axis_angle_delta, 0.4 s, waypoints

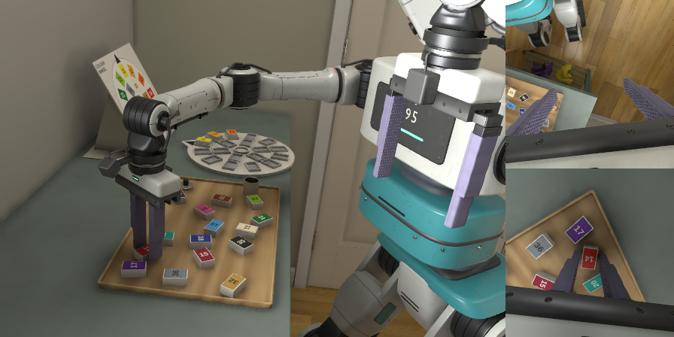R 595 -122 28, 0 0 -100, 42 -91 0, 37. L 319 222 285, 0 0 -100, 0 100 0, 128. Base. Camera 760 633 551, -40 -82 -41, -91 40 8

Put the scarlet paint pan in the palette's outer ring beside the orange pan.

right position: 0.0 0.0 -0.1; rotation: 0.57 -0.77 -0.29 0.1; gripper: 2.2
left position: 0.0 0.0 0.0
base: 0.0 0.0 0.0
